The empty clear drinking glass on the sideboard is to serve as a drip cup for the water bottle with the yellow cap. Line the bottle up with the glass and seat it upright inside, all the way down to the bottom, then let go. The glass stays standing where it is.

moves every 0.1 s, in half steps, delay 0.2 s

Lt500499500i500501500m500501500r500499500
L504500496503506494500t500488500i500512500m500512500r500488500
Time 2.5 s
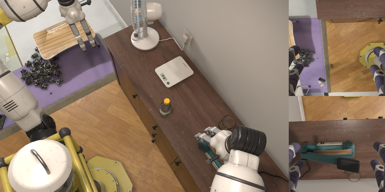C567 R580759283500600500450500587202t529383735i529616735m471616735r471384735e537697175 L400754461500600500548500412202t529617735i529383735m471383735r471617735e302692399

L510502488506514486500
L516506479511522476500t500490500i500511500m500511500r500489500
L526508473512532466500t500494500i500511500m500511500r500489500e417554493
L534510466511538459500t500495500i500511500m500511500r500489500e413546475
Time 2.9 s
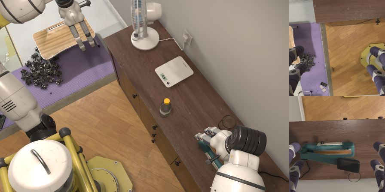C567 R580759283500600500450500587202t529383735i529616735m471616735r471384735e537697175 L402754459507600503542500409184t529605735i529395735m471395735r471605735e299695399

L538510462509542454500t500495500i500511500m500511500r500489500e413546466
L542514460506542451500t500493500i500511500m500511500r500489500e417558473
L548516460502542449500t500492500i500511500m500511500r500489500e427568486
L554516458497542450500t500492500i500511500m500511500r500489500e440590518
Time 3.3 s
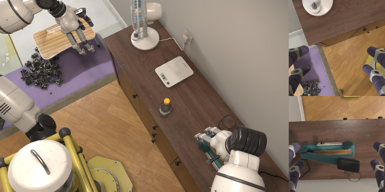C567 R580759282500600500450500587202t529383735i529616735m471616735r471384735e537697175 L412756451537593506513501401163t529597735i529409735m471409735r471591735e281704394

L560518452493544449500t500491500i500511500m500511500r500489500e455614545
L567520451490542452500t500491500i500511500m500511500r500489500e477628566
L578524443486542453500t500491500i500511500m500511500r500489500e500644585
L587524440482540457500t500491500i500512500m500512500r500488500e525636591
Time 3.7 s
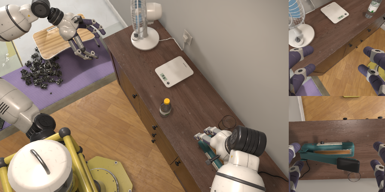C567 R580759283500600500450500586202t529383735i529616735m471616735r471384735e537697175 L425759441566574487480501402137t529586735i529423735m471423735r471577735e269722397

L593524435480540461500t500490500i500505500m500505500r500495500e545618589
L598524430481536465500t500490500i500505500m500505500r500495500
L598526430481530471500t500491500
L599528427482526475500t500500499
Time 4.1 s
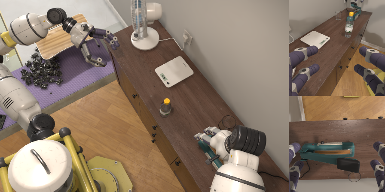C567 R580759283500600500450500587202t529383735i529616735m471616735r471384735e537697175 L445763426577547458452500412113t529573735i529434735m471434735r471566735e273751416

L600526428484522480500t500492499i500515498m500515498r500485498
L599524427485518484500t500499500i500501500m500501500r500499500
L597526425488514487500t500488500i500512499m500512499r500488499
L597526425490510490500t500498501i500493501m500493501r500507501
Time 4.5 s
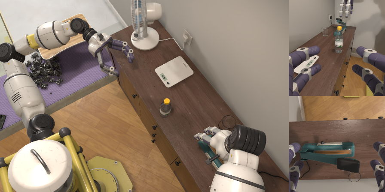C567 R580759283500600500450500586202t529383735i529616735m471616735r471384735e537697175 L467767409573528438435500424096t529565734i529444734m471444734r471556734e292770432

L596526424492506491500
L590526426495504494500t500503500
L579524432
L565520444497498500500
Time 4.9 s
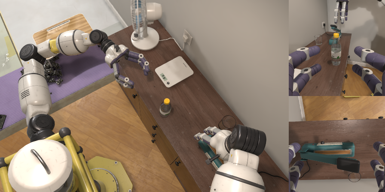C567 R580759283500600500450500586202t529383735i529616735m471616735r471384735e537697175 L488772391569519430429500430097t529562735i529439735m471439735r471561735e315787443

L545514458
L528512474499498499500
L512508489
hold
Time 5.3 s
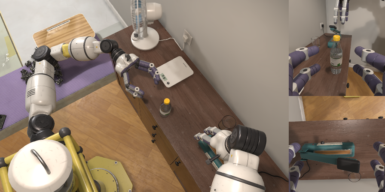C567 R580759283500600500450500586202t529383735i529616735m471616735r471384735e537697175 L501776380569518429428500430099t529562735i529437735m471437735r471563735e331797446

hold
hold
hold
hold
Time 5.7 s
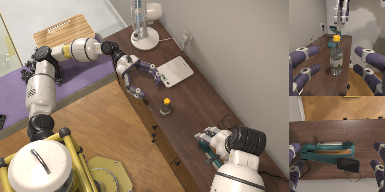C567 R580759283500600500450500587202t529383735i529616735m471616735r471384735e537697175 L502777379569517430429500430099t529562735i529437735m471437735r471563735e332798446

L500500503
hold
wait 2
L514512489500502500500t500495500i500505500m500505500r500495500
L532526476500504500500
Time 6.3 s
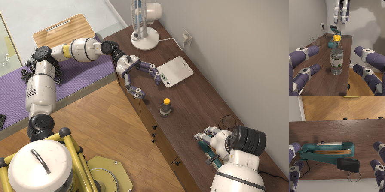C567 R580759283500600500450500587202t529383735i529616735m471616735r471384735e537697175 L502777379569517430429500430099t529562735i529437735m471437735r471563735e332798446

L548534463500508500500t500495500i500505500m500505500r500495500
L555536454500508500500
L557532444500508500500t500494499i500509499m500509499r500491499e576526500
L556524440500506500500t500497499i500505499m500504499r500496499
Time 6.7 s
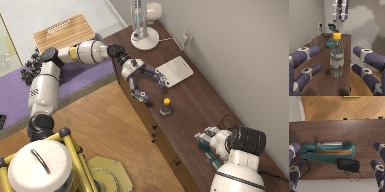C567 R580759283500600500450500587202t529383735i529616735m471616735r471384735e537697175 L510782373566517427426500433089t529557735i529442735m471442735r471558735e341803447

L548516446t500501500i500499500m500499500r500501500
L538512456t500496500i500504500m500504500r500496500
L525506468
L515504478t500496500m500505500r500495500
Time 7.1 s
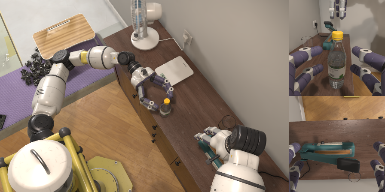C567 R580759283500600500450500587202t529383735i529616735m471616735r471384735e537697175 L521787361563517424423500436083t529555734i529446734m471446734r471554734e357809446

Lt500498500i500503500m500503500r500497500
L501500499500500500500t500494500i500509499m500509499r500491499
Lt500498500i500503500m500503500r500497500
Lt500496500i500504500m500504500r500496500
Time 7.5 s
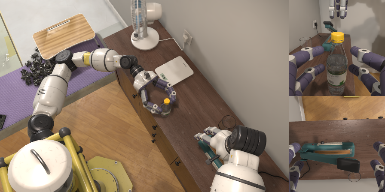C567 R580759283500600500450500587202t529383735i529616735m471616735r471384735e537697175 L524788357563517424423500436071t529549734i529452734m471452734r471548734e362810446

Lt500489501i500511501m500511501r500489501
hold
Lt500488500i500512500m500499500r500502500
Lt500487500i500513500
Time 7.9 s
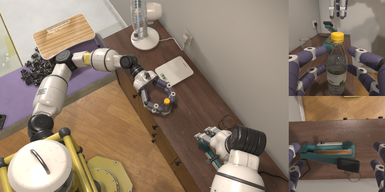C567 R580759283500600500450500587202t529383735i529616735m471616735r471384735e537697175 L524788357563517424423500436051t529539735i529462735m471458735r471542735e362810446

Lt500487500i500512500
Lt500498499i500504499m500507499r500493499
Lt500495496i500512494m500515497r500485497
Lt500489494i500519491m500521495r500479495
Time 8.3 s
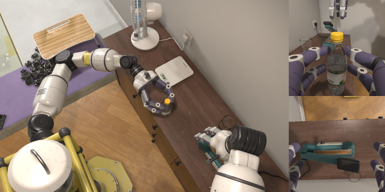C567 R580759283500600500450500587202t529383735i529616735m471616735r471384735e537697175 L524788357563517424423500436035t530529737i529469737m471457735r471544735e362810446

Lt500486494i500520492r500479494
Lt500487495i500518493
Lm500518495
Lr500481495
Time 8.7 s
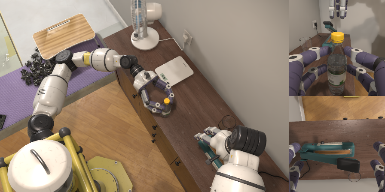C567 R580759283500600500450500587202t529383735i529616735m471616735r471384735e537697175 L524788357563517424423500436032t530529734i529471734m471461734r471540734e362810446

hold
hold
L501484501
L504466502
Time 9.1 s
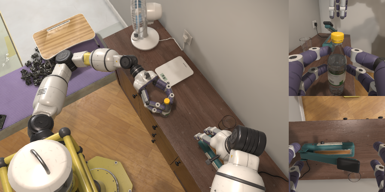C567 R580759283500600500450500587202t529383735i529616735m471616735r471384735e537697175 L524788357563517424423500436031t530529734i529472734m471462734r471539734e362810446

L513444502500498500500e517470506
L524430499500494500500
L545422499501490499500
L565424496501488499500
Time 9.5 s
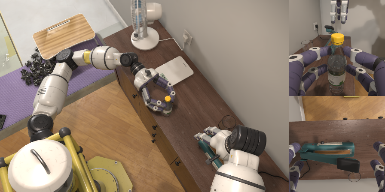C567 R580759283500600500450500586202t529383735i529616735m471616735r471384735e537697175 L527780358564517425424499435029t530528733i529473733m471462734r471539734e364807446

L585436494500486500500
L592448490499486499500
L599460486499484499500e575462487
L600472483500484497500e571458485
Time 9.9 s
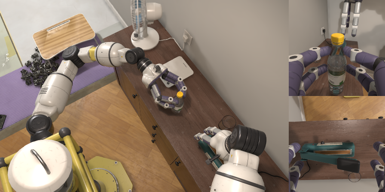C567 R580759283500600500450500587202t529383735i529616735m471616735r471384735e537697175 L545764356570518431430499429029t530528733i529473733m471462734r471539734e383796445

L601476479500484497500
L603486478499484499500t500490497i500515495m500518495
L603488475499484499500
L603492472500486497500
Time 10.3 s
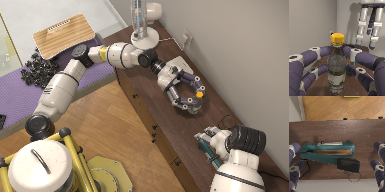C567 R580759283500600500450500587202t529383735i529616735m471616735r471384735e537697175 L565759353575518436435499424029t530528733i529473733m471462734r471539734e397790442

L601496471500486497500
L604502468500486497500
L600502464500488497500e572470457
L596506462500490497500
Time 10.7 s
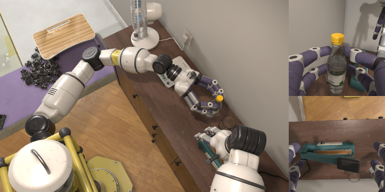C567 R580759283500600500450500587202t529383735i529616735m471616735r471384735e537697175 L589758347580518442441499419029t530528733i529473733m471462734r471539734e416785434

L586506466500490497500
L569508471500492500500
L549504479
L532504484
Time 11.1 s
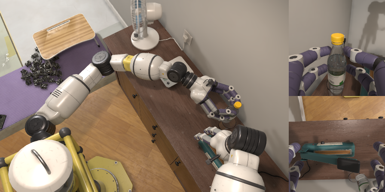C567 R580760283500600500450500587202t529383735i529616735m471616735r471384735e537697175 L609759339582518446445500417029t530528733i529473733m471462734r471539734e432781423

L516502493
L504500499
hold
hold
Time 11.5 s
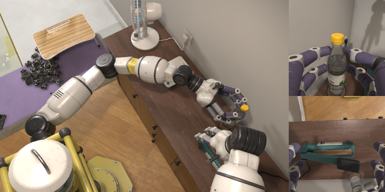C567 R580759283500600500450500587202t529383735i529616735m471616735r471384735e537697175 L615760336583518447446500416029t530528733i529473733m471462734r471539734e439780418

hold
hold
hold
L499496499
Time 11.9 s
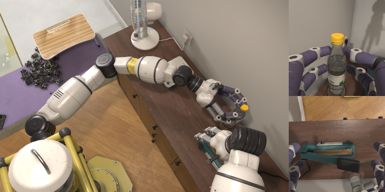C567 R580759283500600500450500587202t529383735i529616735m471616735r471384735e537697175 L615760336583518447446500416029t530528733i529473733m471462734r471539734e438780418

hold
hold
hold
L499508501
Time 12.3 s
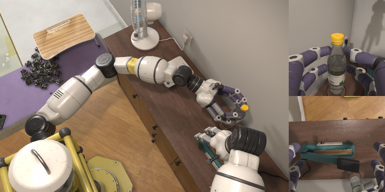C567 R580759283500600500450500587202t529383735i529616735m471616735r471384735e537697175 L614760336583518447446500416029t530528733i529473733m471462734r471539734e438780418

L497516503
L499526501501500501500
L500534500t500491497i500514496m500519494r500481494
L503544497501500504500
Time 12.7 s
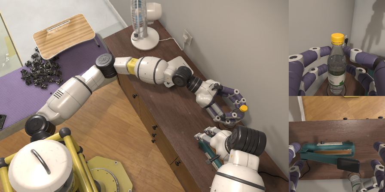C567 R580759283500600500450500587202t529383735i529616735m471616735r471384735e537697175 L614763336583518447447500415029t530528733i529473733m471462734r471539734e438781418

L504554499501500504500
L503554497
L501552499e493518504
L500542500e493516504
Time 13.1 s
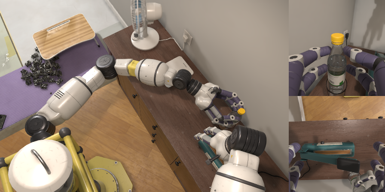C567 R580759283500600500450500587202t529383735i529616735m471616735r471384735e537697175 L615773336583521448446500416029t530528733i529473733m471462734r471539734e438784418

L499532501501500501500
L499524499
L500514500
L499510499
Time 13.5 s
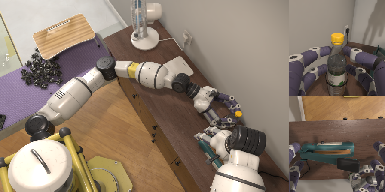C567 R580759283500600500450500586202t529383735i529616735m471616735r471384735e537697175 L615782336583521448447500415029t530528733i529473733m471462734r471539734e437789419

L499506501
hold
hold
hold
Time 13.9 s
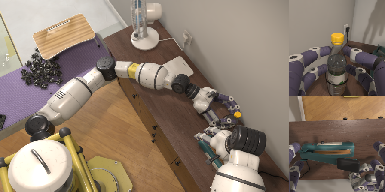C567 R580759283500600500450500587202t529383735i529616735m471616735r471384735e537697175 L615784336583521448447500415029t530528733i529473733m471462734r471539734e437790419

Lt500493498i500511497m500514496r500486496
L501500499t500498499i500504499m500505499r500495499
L500500500t500501500i500499500m500499500r500501500
L499498501t500503500i500497500m500497500r500503500
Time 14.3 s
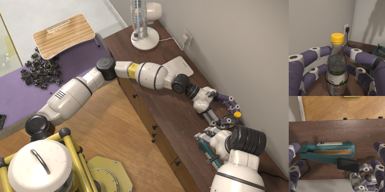C567 R580759283500600500450500587202t529383735i529616735m471616735r471384735e537697175 L615784336583521448447500415029t530528733i529473734m471462734r471539734e437790419

L497498503t500504500i500495500m500495500r500504500
L494498503t500521500i500477500m500483500r500516500
L490496507t500531500i500468500m500473500r500531499
L483494511t500525500i500474500m500481500r500522500
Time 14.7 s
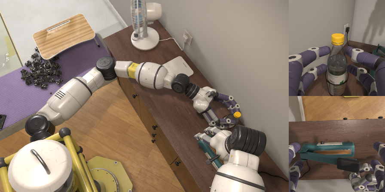C567 R580759283500600500450500587202t529383735i529616735m471616735r471384735e537697175 L614784336582522448447500415040t530533734i529468734m471457734r471544734e436790419

L468488522m500493500r500507500
L451482532t500503501m500501500r500496501
L434474543r500495500
L425472549r500497500
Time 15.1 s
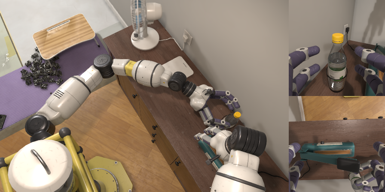C567 R580759283500600500450500587202t529383735i529616735m471616735r471384735e537697175 L609782340583521448447500415098t530562734i529439734m471436735r471567734e432789423

L426472547i500499501
L432474542
L447478534e451496527
L462484524
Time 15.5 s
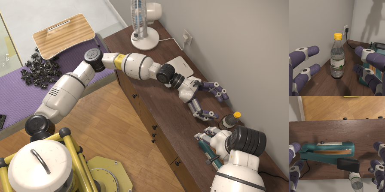C567 R580759283500600500450500587202t529383735i529616735m471616735r471384735e537697175 L593776350583521449448500415100t530563735i529437735m471437735r471563734e417787433

L481492512
hold
hold
L500500497
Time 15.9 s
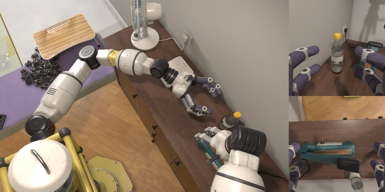C567 R580759283500600500450500587202t529383735i529616735m471616735r471384735e537697175 L586773355583521448447500415100t530563735i529437735m471437735r471563734e409786437

hold
hold
hold
hold
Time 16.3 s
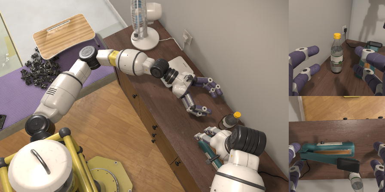C567 R580759283500600500450500586202t529383735i529616735m471616735r471384735e537697175 L586773354583522448447500415100t530563735i529437735m471437735r471563734e409786437

hold
hold
hold
hold
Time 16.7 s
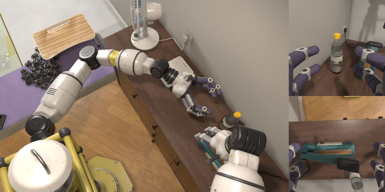C567 R580759283500600500450500586202t529383735i529616735m471616735r471384735e537697175 L586773354583522448447500415100t530563735i529437735m471437735r471563734e409786437

hold
hold
hold
hold
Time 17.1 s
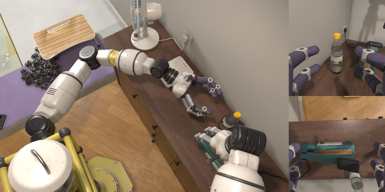C567 R580759283500600500450500586202t529383735i529616735m471616735r471384735e537697175 L586773354583522448447500415100t530563735i529437735m471437735r471563734e409786437

done
